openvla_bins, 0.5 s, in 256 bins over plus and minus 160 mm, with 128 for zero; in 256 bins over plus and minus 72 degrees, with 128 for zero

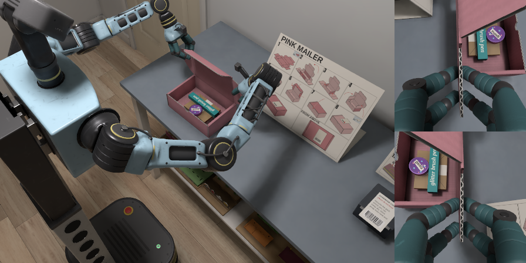R 157 -139 1366, -25 12 96, 71 -65 27, 0, tips 18 -6 130, 19 7 131, -19 6 131, -19 -6 130. L -40 -298 1496, 44 78 44, -74 60 -31, 0, tips 19 5 130, 19 -7 130, -19 -6 130, -19 6 130. Base. Camera 1981, -4 -60 -80

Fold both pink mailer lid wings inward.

120 133 127 133 145 156 0 128 128 128 128 128 128 128 128 128 128 128 128 124 134 125 128 113 94 0 128 128 128 128 128 128 128 128 128 128 128 128 128 128 128
